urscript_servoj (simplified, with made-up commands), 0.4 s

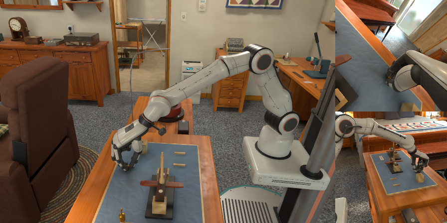R joints -22 28 89 -10 30 -4, 725 286 874, 1 0 -100, 94 34 1, 3, tips 22 54 176, 34 77 178, 9 78 178, -14 57 87, -30 57 78. Torso joints 404. Camera 497 995 1508, 9 -88 -47, -99 -11 2
servoj([-0.3808, 0.4957, 1.5456, -0.1681, 0.5160, -0.0737])
rq_move(250)
set_thumb([0.022, 0.054, 0.176])
set_index([0.034, 0.077, 0.178])
set_middle([0.009, 0.078, 0.178])
set_ring([-0.014, 0.057, 0.087])
set_little([-0.030, 0.057, 0.078])
set_torso([0.404])

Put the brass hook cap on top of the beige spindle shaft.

servoj([-0.3817, 0.4812, 1.5396, -0.1740, 0.5395, -0.0798])
rq_move(255)
set_thumb([0.022, 0.063, 0.174])
set_index([0.032, 0.073, 0.177])
set_middle([0.009, 0.073, 0.176])
set_ring([-0.015, 0.059, 0.081])
set_little([-0.030, 0.058, 0.074])
